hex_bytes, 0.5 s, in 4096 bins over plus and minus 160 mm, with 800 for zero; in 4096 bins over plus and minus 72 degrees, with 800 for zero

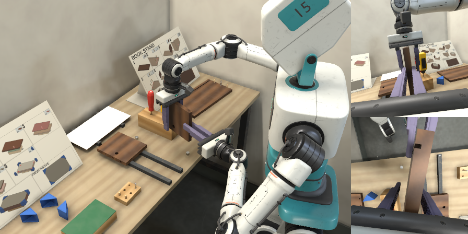R -9 984 1294, 0 100 0, -76 0 -65, 55. L 53 939 1222, -65 0 76, 76 0 65, 16. Base. Camera 1947, 0 59 81, 100 0 0

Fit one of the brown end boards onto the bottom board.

7FF7FF806800800800F71800800800800800800FFF800800800
